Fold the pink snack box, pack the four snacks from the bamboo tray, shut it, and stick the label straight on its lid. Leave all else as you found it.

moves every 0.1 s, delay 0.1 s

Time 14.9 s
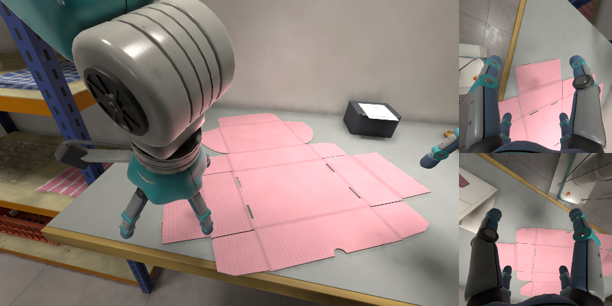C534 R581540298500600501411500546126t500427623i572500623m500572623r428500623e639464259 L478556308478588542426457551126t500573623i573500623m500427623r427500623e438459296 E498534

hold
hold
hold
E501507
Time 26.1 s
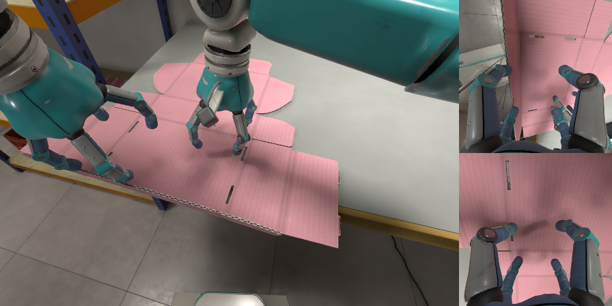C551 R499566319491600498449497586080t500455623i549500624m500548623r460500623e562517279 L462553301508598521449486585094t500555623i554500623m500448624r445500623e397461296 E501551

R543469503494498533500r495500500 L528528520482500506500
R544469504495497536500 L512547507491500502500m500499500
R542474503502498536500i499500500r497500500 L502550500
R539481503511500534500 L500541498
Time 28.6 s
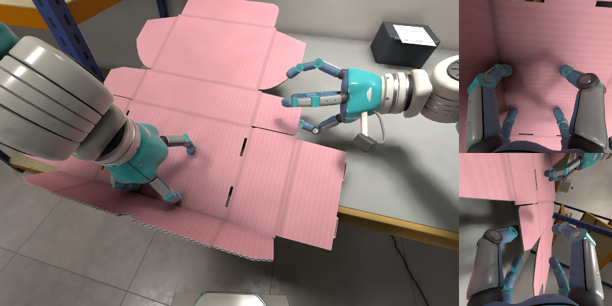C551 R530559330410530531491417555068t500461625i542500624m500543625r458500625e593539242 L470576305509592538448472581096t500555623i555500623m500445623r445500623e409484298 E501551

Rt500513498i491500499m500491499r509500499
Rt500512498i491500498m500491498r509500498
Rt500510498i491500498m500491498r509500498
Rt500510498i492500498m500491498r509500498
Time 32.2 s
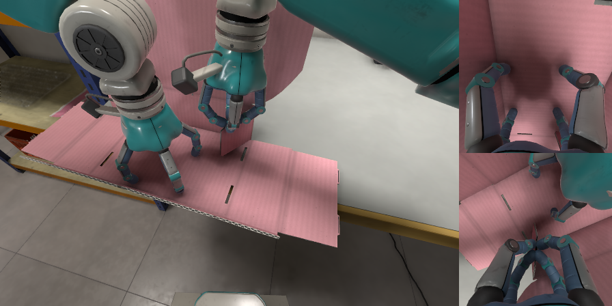C550 R501560315491600498496501600000t500493622i512500617m500506609r494500609e565520278 L472576308499600501449499586097t500555623i558500622m500445623r447500623e418476303 E501551

R513525505m500499502 Lm500502501r495500501
Ri497500498 Li489500503
Lm500501500
Li489500502
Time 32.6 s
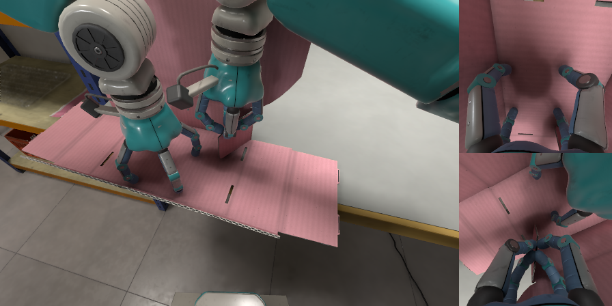C550 R500561314491600502497498600000t500493622i512500617m500506608r494500608e565522277 L472576308499600500449500586095t500554623i556500623m500446623r445500623e418476303 E501551

R514522508t500497502i511500506m500516515r485500515 L498505502t500507500i496500503m500493500r489500500e500500500
R510525506 L498482503t500515500i507500504m500484500r478500498
R505525503 L496457504t500515501i518500502m500482500r478500497
R500500502500500500500m500515514 L500502502500500500500i518500498r490500498
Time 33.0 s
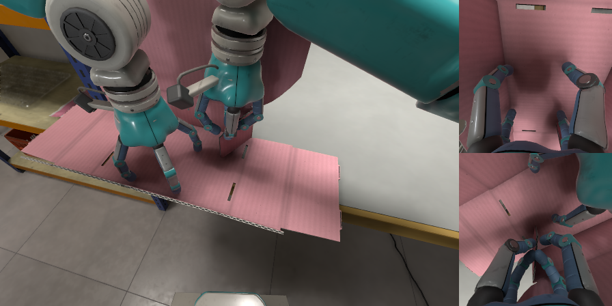C550 R500561314492600502497498600001t500491623i520500622m500506609r494500610e565522276 L471570307500600500449500586114t500564624i557500627m500437624r431500623e417473303 E501551

Rr486500513 L501526501499500501500t500506499i511500496r501500500
Rm500511510r495500506 L501517500t500503499r505500502
Rm500509508r502500502 Li504500498
Rm500509509
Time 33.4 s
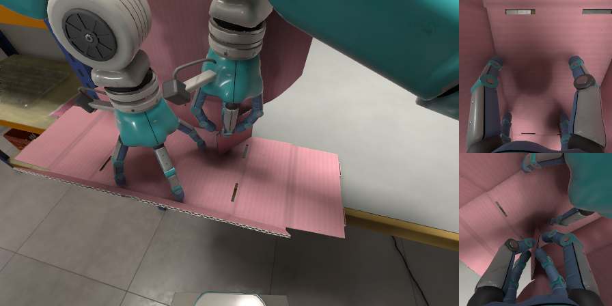C551 R500560314491600503497497600003t500490624i523500623m500507615r481500623e565522275 L471574307499600499449500586126t500572623i571500624m500428623r426500623e417473302 E501551

Rr506500500
Rm500506506r506500499 Lr501500500
Rm500506506r506500499
Rr506500500
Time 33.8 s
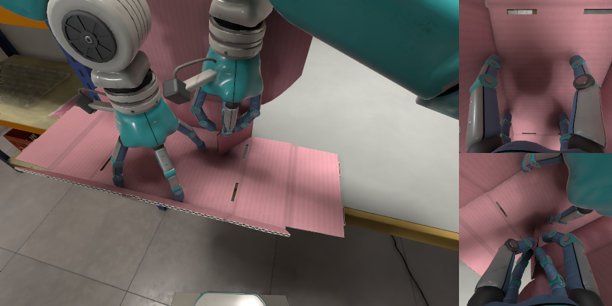C551 R500559314491600503497497600002t500490624i523500623m500505617r486500623e565522275 L471574307499600499449500586126t500573623i573500623m500427623r427500623e417473302 E501551

Rm500506506r505500500
Rm500506506r505500500
Rm500505506r506500500
Rr507500500
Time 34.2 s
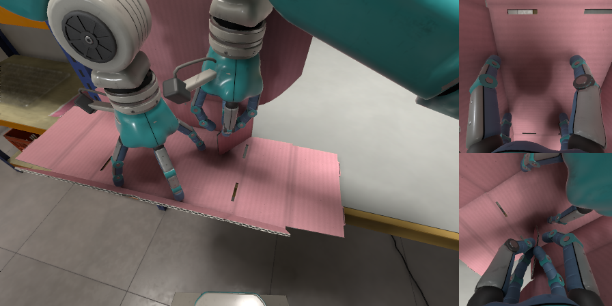C551 R500559314491600503497497600000t500490624i523500623m500504618r490500624e565522275 L471574307499600499449500586126t500573623i573500623m500427623r428500623e417473302 E501551

Rm500505506r507500499
Rm500504505
Rm500504505
Rm500503504
hold
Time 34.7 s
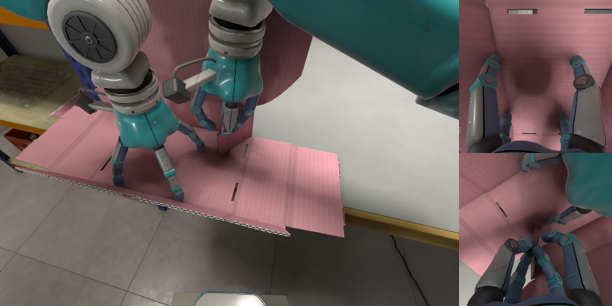C551 R499559314491600503497497600000t500490624i523500623m500501619r491500626e565522275 L471574307499600499449500586126t500573623i573500623m500427623r428500623e417473302 E501551

Rm500503504
Rt500502499m500504504
Rt500513493i484500494m500493495r523500486
Rt500520487i474500486m500484486r533500475
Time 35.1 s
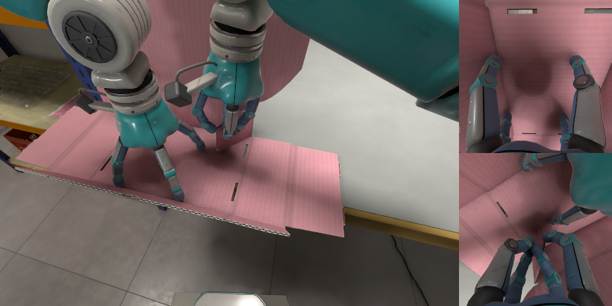C551 R500560314491600502497497600000t500489624i523500623m500499620r491500626e565522275 L471574307499600499449500586126t500573623i573500623m500427623r428500623e417473302 E501551

Rt500513493i485500494m500492494r524500485
Rt500505498i502500501m500503502r514500495
Rt500503498i509500504m500505502r510500494
Ri508500504m500505502r511500494 L500493499
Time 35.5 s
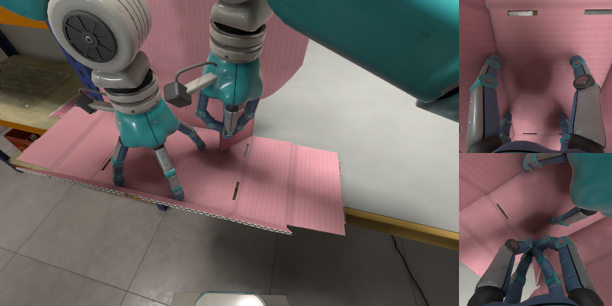C551 R500560314491600502497497600000t500491623i510500618m500498618r492500626e565522275 L471574307499600499449500586126t500573623i573500623m500428623r428500623e417473302 E501551

R502505499 L500469500m500499500
R501506498 L497446502e489459500
R501507497 L487442505500500498500
R502507498 L473453509500500497500m500501500
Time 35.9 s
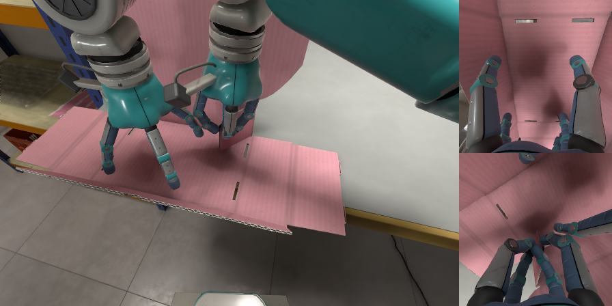C551 R499560313491600503497497600000t500491623i518500622m500499617r492500626e565522275 L470561307499600499448500586126t500573623i573500623m500427623r428500623e414464302 E501551

R501506498 L456474517500500494500m500501500
R500506497 L444493521500501492500
R500505498 L438502523500500491500e446500470
Rt500503499 L438503524500500492500
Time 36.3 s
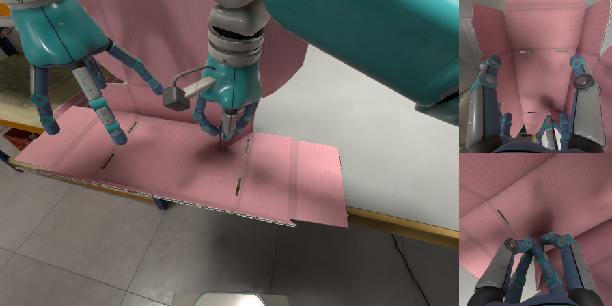C551 R499561313491600503497497600000t500491623i518500622m500499618r492500626e565523275 L454549313508600499449505586126t500573623i573500623m500428623r427500623e394454294 E501551

Rm500505503 L438503524500500492500
L437504524500500492500
Rt500503498 L437503524500500491500
L444502521500501492500e481510480
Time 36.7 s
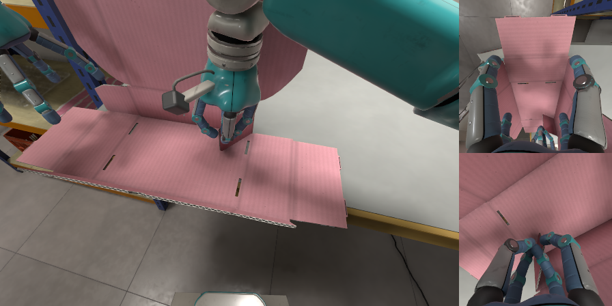C551 R499562313491600502497497600000t500490623i518500622m500499618r492500626e565523274 L427551324520598499449512585126t500573623i573500623m500428623r427500623e376457281 E501551

L467501513
L490500505501501499500
hold
hold
